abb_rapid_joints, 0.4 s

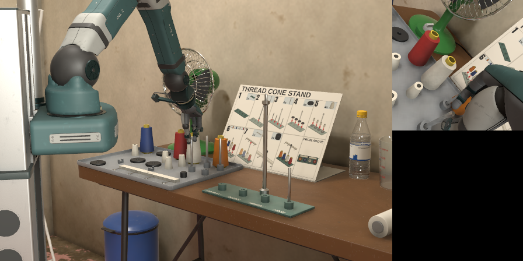R joints -50 40 112 -10 0, 411 436 855, 0 0 -100, 65 76 0, 10, tips 15 29 124, 15 64 125, 7 44 74. Torso joints 643. Base. Camera 114 -1384 1233, 17 97 -19, 99 -17 0
MoveAbsJ [-49.6,40.4,112.2,-9.6,-0.2], vmax, fine, tool0;
g_MoveTo 9.7;
Set_thumb [15.1,29.2,124.5];
Set_index [15.2,64.0,125.4];
Set_middle [6.6,43.6,74.1];
Set_torso [643.1];
Set_base [0.0,0.0,0.0];

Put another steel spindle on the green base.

MoveAbsJ [-49.6,42.4,111.7,-11.3,-0.2], vmax, fine, tool0;
g_MoveTo 9.1;
Set_thumb [15.2,28.4,124.6];
Set_index [15.0,63.8,125.4];
Set_middle [6.6,43.7,74.2];
